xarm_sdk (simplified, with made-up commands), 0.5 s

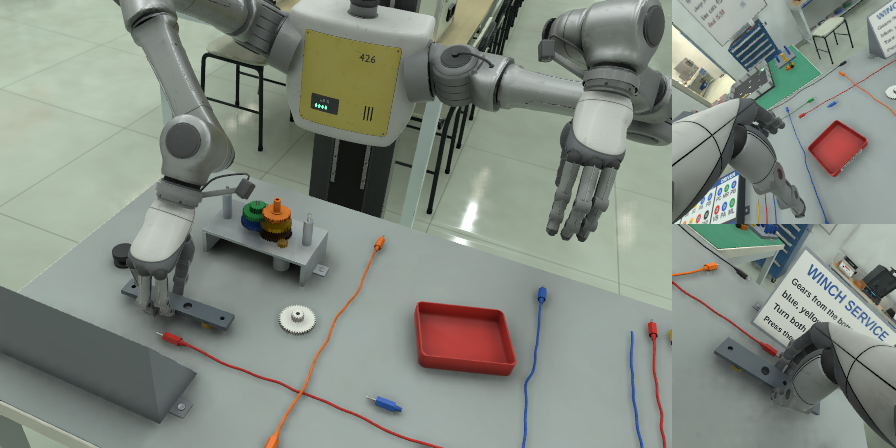R 772 -90 28, 0 -1 -100, 100 -7 0, 23, tips 15 30 134, 26 69 135, 7 69 135, -12 47 60. L 602 412 245, 0 0 -100, -100 0 0, 104, tips 9 10 133, 25 -112 135, 6 -113 135, -11 -113 131. Camera 1286 244 648, -78 -15 -61, -27 96 11
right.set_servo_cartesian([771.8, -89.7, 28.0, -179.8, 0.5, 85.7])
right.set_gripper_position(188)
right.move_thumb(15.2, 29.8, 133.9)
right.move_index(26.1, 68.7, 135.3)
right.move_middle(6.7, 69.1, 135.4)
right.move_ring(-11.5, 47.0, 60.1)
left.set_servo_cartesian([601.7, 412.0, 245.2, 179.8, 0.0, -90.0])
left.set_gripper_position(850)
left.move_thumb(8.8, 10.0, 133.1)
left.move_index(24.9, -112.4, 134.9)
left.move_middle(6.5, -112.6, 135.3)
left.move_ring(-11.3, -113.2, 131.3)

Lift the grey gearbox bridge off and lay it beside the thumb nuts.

right.set_servo_cartesian([771.2, -88.1, 23.7, -180.0, 0.0, 85.8])
right.set_gripper_position(81)
right.move_thumb(15.1, 29.6, 133.9)
right.move_ring(-11.1, 46.5, 60.5)
left.set_servo_cartesian([601.0, 412.6, 245.4, 179.9, -0.1, -90.0])
